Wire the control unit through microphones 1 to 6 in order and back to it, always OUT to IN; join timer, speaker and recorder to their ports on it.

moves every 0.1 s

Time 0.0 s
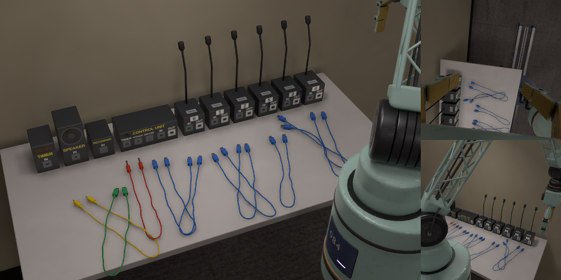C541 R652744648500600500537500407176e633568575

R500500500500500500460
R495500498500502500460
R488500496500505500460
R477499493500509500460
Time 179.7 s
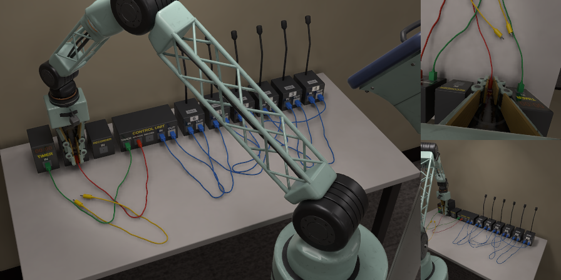C541 R392818594500600500407500462012e464654546

R499500499500500500500
R500500499
hold
hold
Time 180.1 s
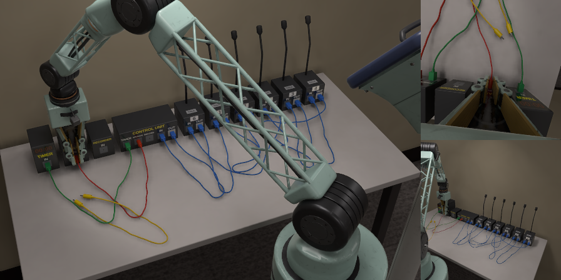C541 R392818594499600499407499462012e465654547

R501500500500500499519
hold
hold
hold
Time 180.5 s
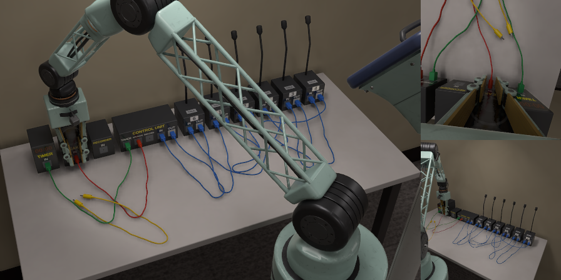C541 R392818594500600499408500462031e464654546

hold
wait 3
R501493498
R502485495500499500488
R503480490500493500500
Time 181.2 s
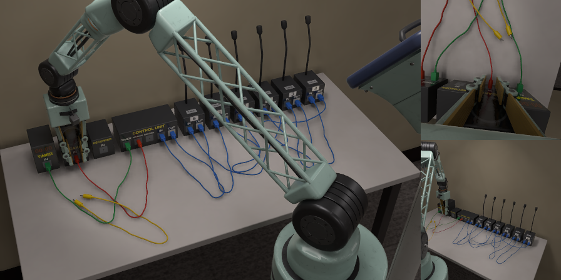C541 R392816593500600499408500462031e466652545

R504483485500486500500
R505489480500481500500
R506494477500480500500
R505498476500481500500
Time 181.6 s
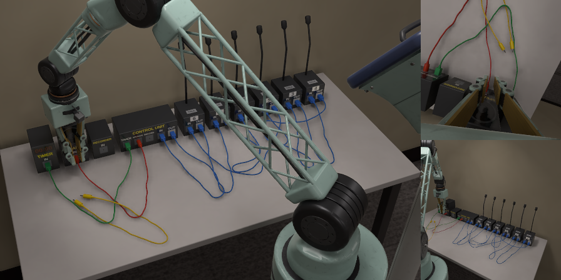C541 R394810586499600500420500441019e468646540

R506500476500481499500
R506501476499481499500
R506501476499481499500
R506502476499481500500
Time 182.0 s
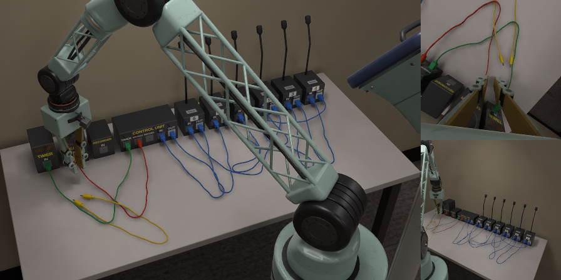C541 R397811575500600500439500421019e469642534

R506501476500481500500
R506500476500481500500
R506501475499481499500
R505501478499483499500
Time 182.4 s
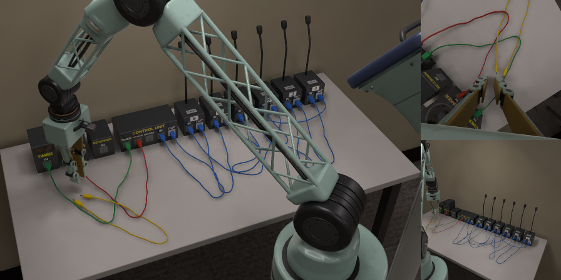C541 R399811565499600501463500407019e469639528

R505501482499486499500
R503500489499491500500
hold
hold
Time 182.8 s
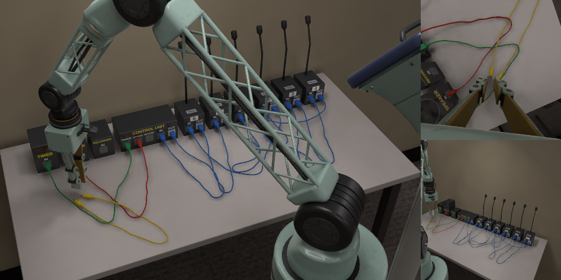C541 R400812560500600500477500403019e470637526

hold
hold
hold
hold
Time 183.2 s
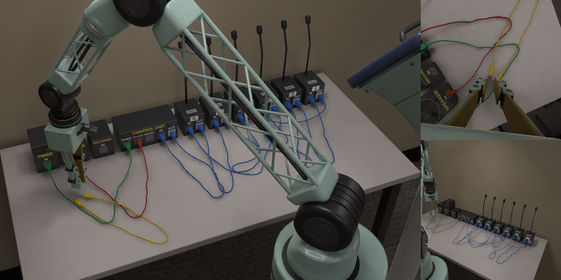C541 R400811560500600500476500403019e470637526

R508503498
R515508496
R516520496
R513530497
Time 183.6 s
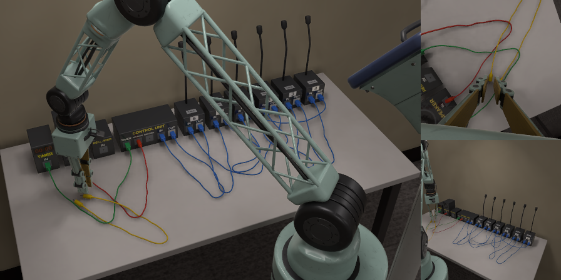C541 R405817559499600500476500403019e470637527

R507531499
R503523499
R500512500
hold
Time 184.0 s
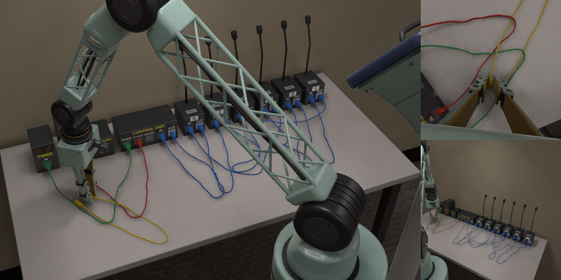C541 R407825559500600500476500403019e466643529

hold
R500500500500500500481
hold
hold
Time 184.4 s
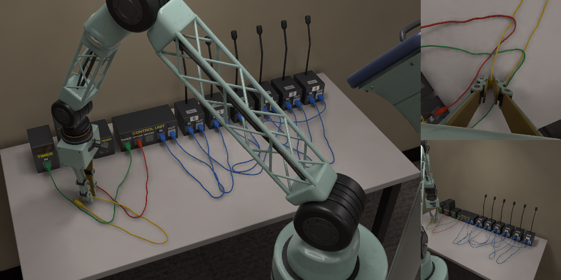C541 R407825559500600500476500403013e466643529

hold
hold
hold
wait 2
R500492500500501500500
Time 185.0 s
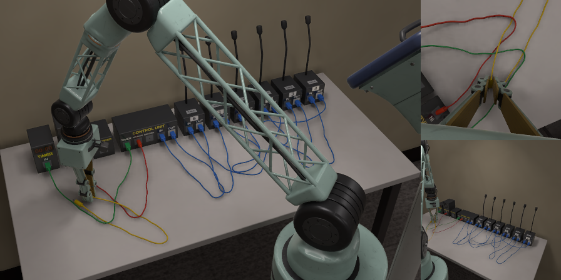C541 R407825559500600500476500403012e466643529

R500484501500503500500
R501476504500509500500
R502474509500515500500
R504477516500518499500
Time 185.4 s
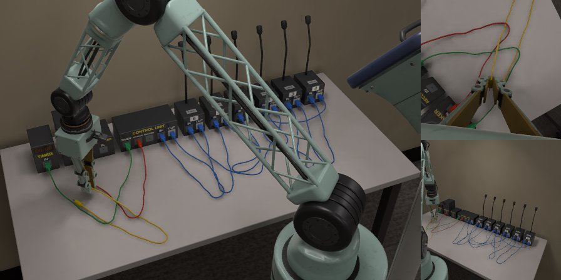C541 R407815561499600500462500408012e470638528

R506484523500518499500
R507493529500518499500
R507497530500518500500
R507500530501518500500
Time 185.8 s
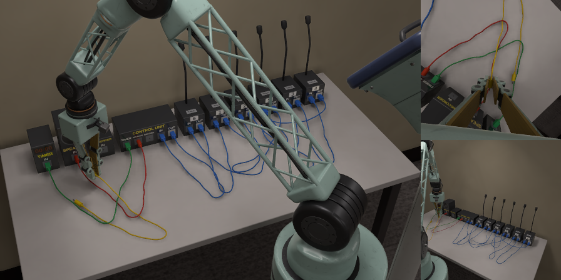C541 R410812573500600499439499421012e474637534

R508500530501518500500
R508500530501518500500
R507500530501518500500
R507501530501518500500
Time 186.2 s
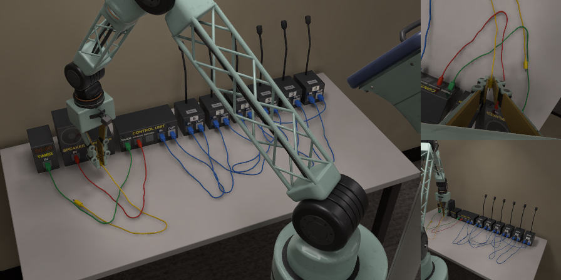C541 R413812585500600499420499440012e477638541

R508502530501518500500
R506506529501518500500
R504510526501516500500
R501515520501510500500
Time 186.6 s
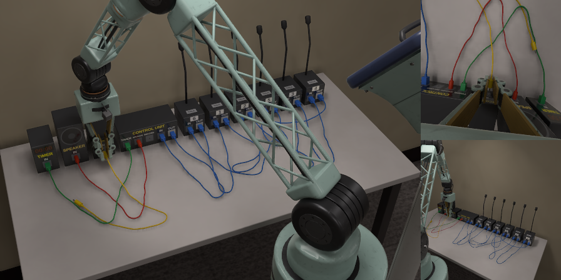C541 R416815597500600499408500461012e478642548

R499514513501504500500
R499510505
hold
R500499500
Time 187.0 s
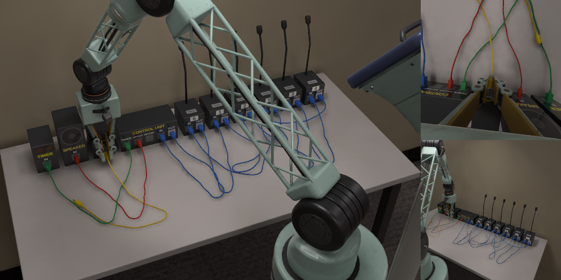C541 R415819599500600500407500462012e476645551

hold
hold
hold
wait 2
R499500502
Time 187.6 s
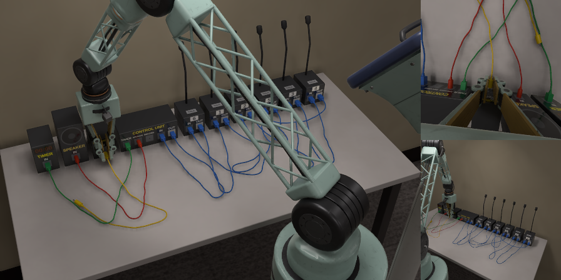C541 R415819599500600500408500462012e477645551

R498500504
R498501505
R498500505
R498500505
